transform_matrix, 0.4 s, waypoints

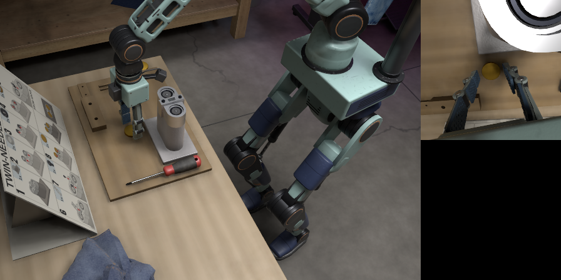R 582 -136 843, 0 0 -100, -2 100 0, 53. Camera 959 657 1851, -41 -49 -77, -83 55 9
matrix: -1.000 -0.020 -0.002 0.582 -0.020 1.000 0.004 -0.136 0.002 0.004 -1.000 0.843; gripper: 0.053

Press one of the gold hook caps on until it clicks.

matrix: -1.000 -0.020 -0.002 0.582 -0.020 1.000 0.003 -0.136 0.002 0.003 -1.000 0.839
